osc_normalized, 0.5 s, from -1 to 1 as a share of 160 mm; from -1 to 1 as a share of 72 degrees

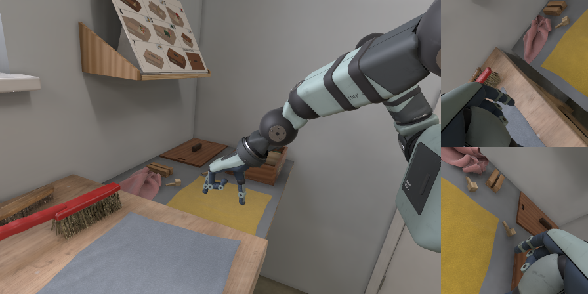R 551 -181 933, -1 -1 -100, 92 -38 0, 49, tips 13 -1 105, 12 83 105, 5 37 62, -8 34 56. L 520 167 976, 0 0 -100, -100 0 0, 53, tips 13 6 104, 13 -83 105, 5 -37 63, -8 -34 56. Base. Camera 361 642 1259, 33 -89 -32, -92 -38 10

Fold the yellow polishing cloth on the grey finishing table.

[0.294, -0.113, -0.518, -0.001, 0.000, 0.291, 0.26, 0.001, 0.042, 0.001, 0.000, -0.060, 0.000, 0.000, 0.000, 0.000, 0.000, 0.000, 0.000, 0.343, -0.519, -0.480, -0.003, -0.001, 0.007, 0.22, 0.001, -0.063, 0.000, 0.001, 0.066, 0.001, 0.000, 0.000, 0.000, 0.000, 0.000, 0.000, 0.000, 0.000, 0.000]
